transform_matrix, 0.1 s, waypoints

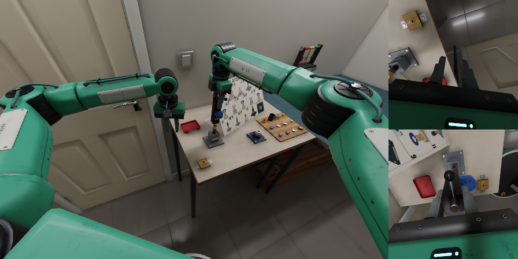R 718 80 251, 0 0 -100, -79 -62 0, 32. L 556 240 200, 0 0 -100, -19 98 0, 29. Base. Camera 137 25 625, 70 20 -68, 27 -96 0
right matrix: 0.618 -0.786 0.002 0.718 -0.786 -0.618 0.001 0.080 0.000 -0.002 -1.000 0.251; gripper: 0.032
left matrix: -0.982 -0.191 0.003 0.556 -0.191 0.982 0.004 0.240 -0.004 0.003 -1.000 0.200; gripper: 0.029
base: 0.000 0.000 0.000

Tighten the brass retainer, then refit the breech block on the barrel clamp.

right matrix: 0.617 -0.787 0.004 0.717 -0.787 -0.617 0.003 0.078 0.000 -0.005 -1.000 0.253; gripper: 0.021
left matrix: -0.980 -0.199 -0.008 0.555 -0.199 0.980 0.009 0.238 0.006 0.011 -1.000 0.199
base: 0.000 -0.001 0.000
